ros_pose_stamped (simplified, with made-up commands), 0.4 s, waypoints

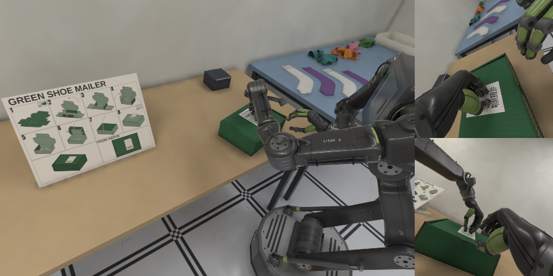R 319 -64 913, 84 0 -55, 54 -18 82, 26, tips 15 26 124, 21 68 125, 4 67 125, -12 67 121, -28 70 110. L 464 -70 879, 0 -5 -100, -1 100 -5, 12, tips 15 -33 124, 21 -60 125, 4 -60 125, -12 -61 121, -27 -63 110. Base. Camera 329 862 1516, 27 -70 -66, -89 -45 12
right_pose: {position: {x: 0.3193, y: -0.0642, z: 0.9126}, orientation: {x: 0.674, y: 0.565, z: 0.366, w: 0.304}}
right_gripper: {position: 0.0264}
right_thumb: {thumb_x: 0.0152, thumb_y: 0.0260, thumb_z: 0.1242}
right_index: {index_x: 0.0211, index_y: 0.0676, index_z: 0.1253}
right_middle: {middle_x: 0.0038, middle_y: 0.0674, middle_z: 0.1253}
right_ring: {ring_x: -0.0120, ring_y: 0.0673, ring_z: 0.1211}
right_little: {little_x: -0.0279, little_y: 0.0699, little_z: 0.1095}
left_pose: {position: {x: 0.4643, y: -0.0704, z: 0.8792}, orientation: {x: 0.003, y: -1.000, z: 0.026, w: 0.001}}
left_gripper: {position: 0.0118}
left_thumb: {thumb_x: 0.0150, thumb_y: -0.0334, thumb_z: 0.1241}
left_index: {index_x: 0.0210, index_y: -0.0600, index_z: 0.1250}
left_middle: {middle_x: 0.0041, middle_y: -0.0604, middle_z: 0.1254}
left_ring: {ring_x: -0.0123, ring_y: -0.0610, ring_z: 0.1214}
left_little: {little_x: -0.0273, little_y: -0.0633, little_z: 0.1096}
base: {forward: 0.0000, left: 0.0000, turn_left: 0.000}

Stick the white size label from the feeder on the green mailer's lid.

right_pose: {position: {x: 0.3198, y: -0.0645, z: 0.9122}, orientation: {x: 0.674, y: 0.565, z: 0.366, w: 0.305}}
right_gripper: {position: 0.0269}
right_thumb: {thumb_x: 0.0146, thumb_y: 0.0259, thumb_z: 0.1239}
right_index: {index_x: 0.0211, index_y: 0.0677, index_z: 0.1252}
right_middle: {middle_x: 0.0038, middle_y: 0.0674, middle_z: 0.1252}
right_little: {little_x: -0.0272, little_y: 0.0694, little_z: 0.1096}
left_pose: {position: {x: 0.4546, y: -0.0680, z: 0.8945}, orientation: {x: 0.002, y: -1.000, z: 0.025, w: 0.002}}
left_gripper: {position: 0.0113}
left_thumb: {thumb_x: 0.0144, thumb_y: -0.0336, thumb_z: 0.1241}
left_index: {index_x: 0.0210, index_y: -0.0601, index_z: 0.1250}
left_middle: {middle_x: 0.0041, middle_y: -0.0600, middle_z: 0.1258}
left_ring: {ring_x: -0.0123, ring_y: -0.0606, ring_z: 0.1211}
left_little: {little_x: -0.0274, little_y: -0.0632, little_z: 0.1097}
base: {forward: 0.0000, left: 0.0003, turn_left: 0.000}
